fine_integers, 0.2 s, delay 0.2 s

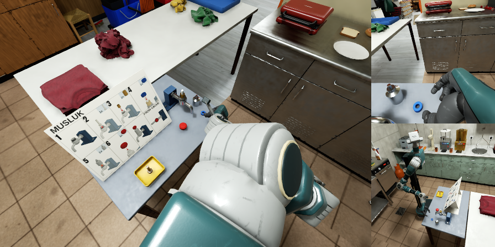R 248 -535 81, 60 -25 -76, -38 -92 0, 23, tips 15 21 124, 15 73 126, 7 44 74, -10 40 66, -22 39 60. Base. Head -57 57. Camera 87 -63 729, 29 -45 -84, -84 -54 0
24828,-53468,8132,27711,-5538,10301,2258,1456,2094,12417,1497,7337,12566,654,4366,7360,-1022,4010,6616,-2167,3866,5976,0,0,0,-9992,9984

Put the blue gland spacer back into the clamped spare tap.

23987,-53627,5336,27635,-5893,10081,2272,1465,2082,12419,1494,7307,12565,652,4437,7310,-1030,4013,6553,-2141,3865,5984,0,3,0,-9993,9968
